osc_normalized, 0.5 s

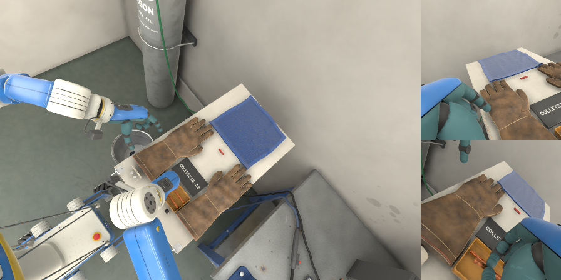R 501 -122 45, -12 0 -99, 99 0 -12, 0, tips 18 37 106, 19 53 108, 6 45 64. L 548 25 93, 0 -50 -87, -100 0 0, 57, tips 15 2 125, 15 -96 126, 6 -44 74. Base. Camera 453 -176 728, 36 11 -92, 75 -63 22

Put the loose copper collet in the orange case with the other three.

[0.026, -0.004, -0.175, 0.002, -0.001, -0.006, 1.00, 0.000, 0.000, 0.000, 0.000, 0.000, 0.000, 0.000, 0.000, 0.000, 0.000, 0.000, 0.000, 0.000, 0.000, 0.000, -0.19, 0.000, 0.000, 0.000, 0.000, 0.000, 0.000, 0.000, 0.000, 0.000, 0.000, 0.000, 0.000]
